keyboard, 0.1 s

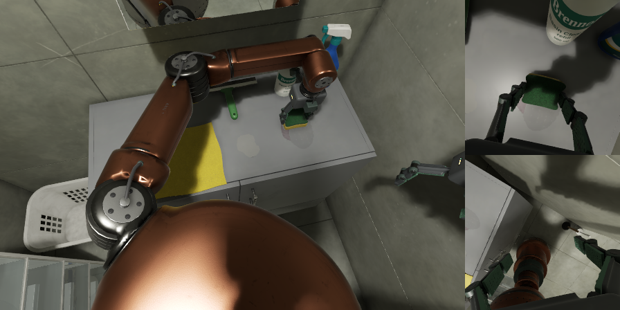R 461 585 163, 0 100 0, 85 0 -53, 138. L 228 785 519, -1 99 11, 98 -1 20, 78. Camera 820, 0 91 42, 100 0 0

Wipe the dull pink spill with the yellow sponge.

L> a3 s6 x1
